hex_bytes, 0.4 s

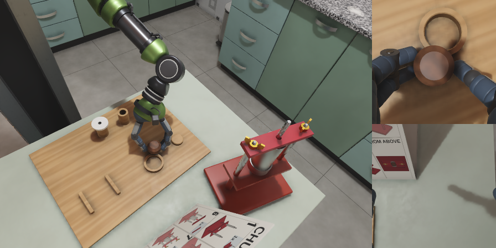R -323 448 -49, 40 82 -41, -72 -1 -70, 126, tips 0 -75 146, 12 74 147, -12 74 147. L -48 637 381, 12 87 -48, -97 0 -24, 38, tips 0 28 146, 12 -26 147, -12 -27 147. Base. Camera 677, 6 80 59, 100 -8 0

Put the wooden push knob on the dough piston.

800800800800800800000800800800800800800800800800800800800800800800D628007997DE80084F7DE80084B7EB800800800
